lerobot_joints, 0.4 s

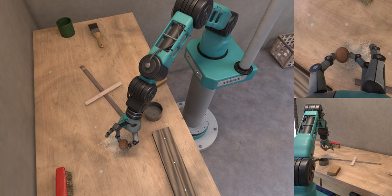R joints -33 50 78 -2 19 88, 606 392 70, 44 32 -84, 59 -81 0, 27, tips 0 -23 122, 19 66 122, 0 19 123, -19 74 118. Camera 621 724 811, -17 -55 -82, -95 31 0
{"j1.pos": -33.1, "j2.pos": 50.0, "j3.pos": 77.8, "j4.pos": -1.7, "j5.pos": 19.4, "j6.pos": 88.3, "grip.pos": 26, "thumb_x.pos": 0.0, "thumb_y.pos": -23.0, "thumb_z.pos": 121.7, "index_x.pos": 19.3, "index_y.pos": 65.6, "index_z.pos": 122.0, "middle_x.pos": 0.0, "middle_y.pos": 19.2, "middle_z.pos": 122.6, "ring_x.pos": -19.3, "ring_y.pos": 74.1, "ring_z.pos": 118.1}

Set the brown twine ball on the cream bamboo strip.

{"j1.pos": -22.6, "j2.pos": 44.8, "j3.pos": 88.9, "j4.pos": -7.7, "j5.pos": 15.1, "j6.pos": 79.8, "grip.pos": 12, "thumb_x.pos": 0.0, "thumb_y.pos": -17.4, "thumb_z.pos": 119.7, "index_x.pos": 19.3, "index_y.pos": 65.4, "index_z.pos": 122.1, "middle_x.pos": 0.0, "middle_y.pos": 9.8, "middle_z.pos": 119.8, "ring_x.pos": -19.3, "ring_y.pos": 75.7, "ring_z.pos": 117.0}
